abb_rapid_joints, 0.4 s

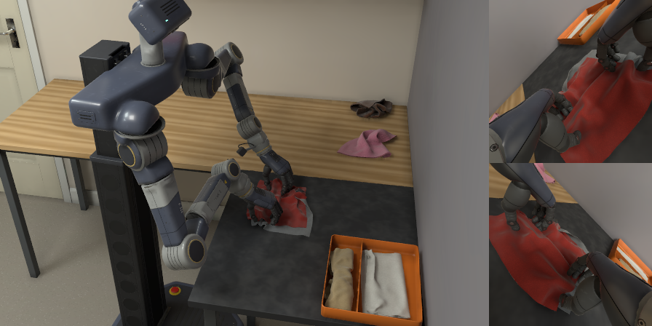R joints 23 28 -100 107 -4 -79 60, 326 77 16, 1 4 -100, 91 41 3, 40, tips 16 20 124, 21 74 125, 4 76 125, -13 71 122, -28 73 110. L joints 89 79 -142 124 3 -33 72, 327 244 16, 1 -4 -100, -97 24 -2, 39, tips 15 -21 124, 21 -73 126, 4 -75 125, -12 -70 122, -28 -71 109. Torso joints 570. Base. Camera 689 -1295 1129, -25 81 -54, 96 29 -1
T_ROB_R: MoveAbsJ [22.9,28.1,-99.9,107.3,-4.1,-79.2,60.3], vmax, fine, tool0;
T_ROB_R: g_MoveTo 39.8;
T_ROB_R: Set_thumb [15.6,20.4,123.9];
T_ROB_R: Set_index [20.5,74.3,125.2];
T_ROB_R: Set_middle [4.1,76.0,125.1];
T_ROB_R: Set_ring [-12.8,70.6,122.0];
T_ROB_R: Set_little [-28.1,72.5,109.6];
T_ROB_L: MoveAbsJ [89.3,79.4,-141.8,123.7,2.6,-32.9,72.2], vmax, fine, tool0;
T_ROB_L: g_MoveTo 38.6;
T_ROB_L: Set_thumb [15.2,-20.8,123.8];
T_ROB_L: Set_index [20.9,-73.4,125.6];
T_ROB_L: Set_middle [4.2,-75.4,125.0];
T_ROB_L: Set_ring [-12.4,-69.5,122.0];
T_ROB_L: Set_little [-27.6,-71.4,109.0];
Set_torso [570.0];
Set_base [0.0,0.0,0.0];

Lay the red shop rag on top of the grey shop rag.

T_ROB_R: MoveAbsJ [23.1,28.2,-100.0,107.0,-4.0,-78.8,60.2], vmax, fine, tool0;
T_ROB_R: Set_thumb [15.4,20.7,124.0];
T_ROB_R: Set_middle [4.1,76.1,125.2];
T_ROB_R: Set_ring [-12.8,70.5,122.0];
T_ROB_R: Set_little [-28.0,72.4,109.6];
T_ROB_L: MoveAbsJ [89.0,79.2,-141.6,123.5,2.6,-32.9,72.2], vmax, fine, tool0;
T_ROB_L: g_MoveTo 38.2;
T_ROB_L: Set_thumb [14.6,-20.7,123.8];
T_ROB_L: Set_index [21.0,-73.3,125.6];
T_ROB_L: Set_ring [-12.5,-69.4,122.1];
T_ROB_L: Set_little [-27.6,-71.2,109.0];
Set_base [0.1,0.0,0.0];
